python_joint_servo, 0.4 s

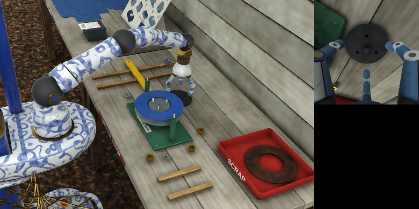R joints -15 64 -5 46 5 70 9, 676 143 60, -1 -1 -100, 100 4 -1, 97, tips 0 -61 147, 47 27 147, -47 27 147. Torso joints 496. Base. Camera -40 -1127 1063, 34 72 -61, 92 -39 6
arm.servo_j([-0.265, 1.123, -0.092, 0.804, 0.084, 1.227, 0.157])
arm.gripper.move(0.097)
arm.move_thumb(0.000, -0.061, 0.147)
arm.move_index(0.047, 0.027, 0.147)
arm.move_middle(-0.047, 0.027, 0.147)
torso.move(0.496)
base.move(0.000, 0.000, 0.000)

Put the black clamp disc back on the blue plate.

arm.servo_j([-0.263, 1.166, -0.088, 0.830, 0.085, 1.149, 0.154])
arm.gripper.move(0.064)
arm.move_thumb(0.000, -0.047, 0.147)
arm.move_index(0.030, 0.018, 0.147)
arm.move_middle(-0.030, 0.018, 0.147)
